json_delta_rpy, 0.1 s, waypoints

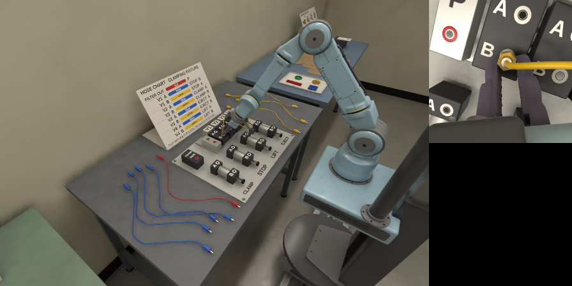R 590 142 81, 47 24 -85, 50 -86 4, 14. Base. Camera 110 875 747, 46 -61 -64, -81 -59 -1

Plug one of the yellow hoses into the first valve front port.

{"arm": {"position": {"x": -0.7, "y": -0.6, "z": -7.0}, "rotation": {"roll": -0.3, "pitch": -0.3, "yaw": 0.4}, "grip": 0.00}, "base": {"forward": 0.0, "left": 0.5, "turn_left": 0.0}}
